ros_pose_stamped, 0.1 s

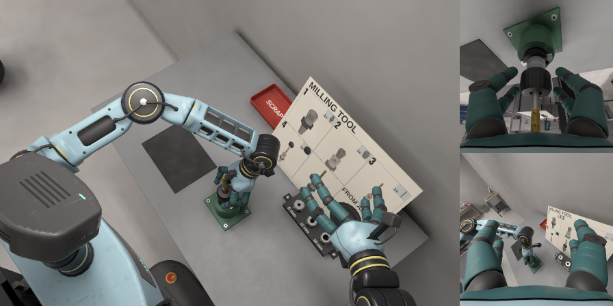R 480 -243 490, 57 77 -30, 65 -64 -40, 112, tips 19 -66 131, 19 66 131, -19 66 131, -19 -66 131. L 411 17 124, -42 21 -88, -46 -89 0, 56, tips 19 37 131, 19 -36 131, -19 -37 131, -19 37 131. Base. Camera 169 -318 1189, 28 35 -89, 74 -67 -4
right_pose: {position: {x: 0.4801, y: -0.2426, z: 0.4897}, orientation: {x: -0.782, y: -0.199, z: -0.457, w: 0.374}}
right_gripper: {position: 0.1117}
right_thumb: {thumb_x: 0.0186, thumb_y: -0.0658, thumb_z: 0.1312}
right_index: {index_x: 0.0186, index_y: 0.0657, index_z: 0.1312}
right_middle: {middle_x: -0.0186, middle_y: 0.0657, middle_z: 0.1312}
right_ring: {ring_x: -0.0186, ring_y: -0.0657, ring_z: 0.1312}
left_pose: {position: {x: 0.4110, y: 0.0166, z: 0.1238}, orientation: {x: -0.943, y: 0.227, z: 0.235, w: 0.057}}
left_gripper: {position: 0.0565}
left_thumb: {thumb_x: 0.0186, thumb_y: 0.0367, thumb_z: 0.1310}
left_index: {index_x: 0.0186, index_y: -0.0360, index_z: 0.1311}
left_middle: {middle_x: -0.0186, middle_y: -0.0372, middle_z: 0.1313}
left_ring: {ring_x: -0.0186, ring_y: 0.0371, ring_z: 0.1312}
base: {forward: 0.0000, left: 0.0000, turn_left: 0.000}

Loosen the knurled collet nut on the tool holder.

right_pose: {position: {x: 0.4797, y: -0.2423, z: 0.4899}, orientation: {x: -0.782, y: -0.200, z: -0.457, w: 0.373}}
left_pose: {position: {x: 0.4110, y: 0.0172, z: 0.1244}, orientation: {x: -0.944, y: 0.225, z: 0.235, w: 0.056}}
left_gripper: {position: 0.0530}
left_thumb: {thumb_x: 0.0186, thumb_y: 0.0307, thumb_z: 0.1310}
left_index: {index_x: 0.0186, index_y: -0.0303, index_z: 0.1311}
left_middle: {middle_x: -0.0186, middle_y: -0.0313, middle_z: 0.1310}
left_ring: {ring_x: -0.0186, ring_y: 0.0311, ring_z: 0.1309}
base: {forward: 0.0001, left: 0.0000, turn_left: 0.000}
